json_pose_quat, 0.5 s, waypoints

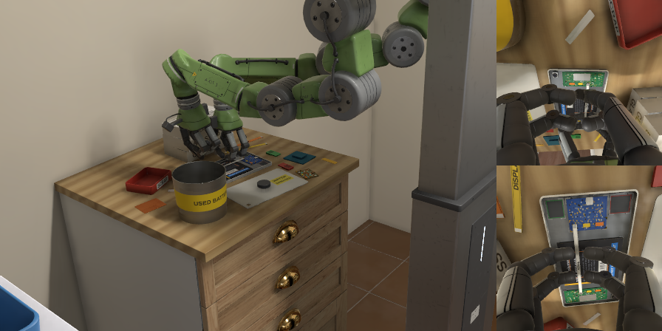R 525 105 921, -6 1 -100, -98 17 6, 11, tips 19 -13 130, 18 13 131, -18 13 131, -18 -13 131. L 521 217 971, -2 -14 -99, 99 -14 0, 0, tips 0 0 147, 18 -11 108, -18 -11 108, -18 11 108. Base. Camera -632 1230 1628, 63 -65 -41, -74 -67 -6
{"right": {"position": [0.525, 0.105, 0.921], "rotation": [0.018, 0.642, -0.766, -0.023], "gripper": 0.011, "thumb": [0.019, -0.013, 0.130], "index": [0.018, 0.013, 0.131], "middle": [-0.018, 0.013, 0.131], "ring": [-0.018, -0.013, 0.131]}, "left": {"position": [0.521, 0.217, 0.971], "rotation": [0.045, 0.752, 0.655, -0.052], "gripper": 0.000, "thumb": [0.000, 0.000, 0.147], "index": [0.018, -0.011, 0.108], "middle": [-0.018, -0.011, 0.108], "ring": [-0.018, 0.011, 0.108]}, "base": [0.000, 0.000, 0.000]}

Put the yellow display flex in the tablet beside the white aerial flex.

{"right": {"position": [0.562, -0.046, 0.909], "rotation": [-0.011, 0.541, -0.841, -0.011], "thumb": [0.019, -0.014, 0.131], "index": [0.018, 0.014, 0.131]}, "left": {"position": [0.521, 0.214, 0.971], "rotation": [0.044, 0.752, 0.655, -0.052], "index": [0.018, -0.012, 0.109], "middle": [-0.018, -0.011, 0.109]}}
